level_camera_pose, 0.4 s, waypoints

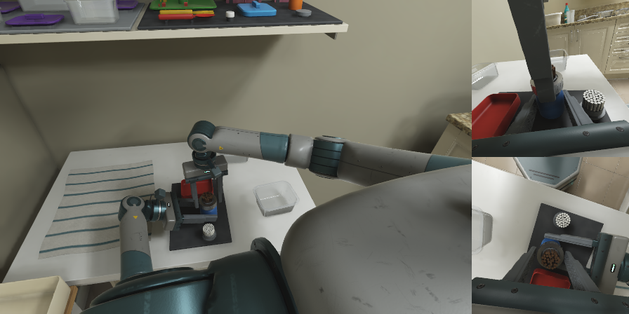R -87 673 597, 0 100 0, -95 0 -32, 67. L -81 728 599, 88 37 31, 33 0 -94, 57. Camera 762, 1 63 78, 100 -1 0
R478668399500600500405500468067 L480682400588537531533500406057

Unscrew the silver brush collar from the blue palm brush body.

R478668399500600500402500478027 L480682400588537531533500406047
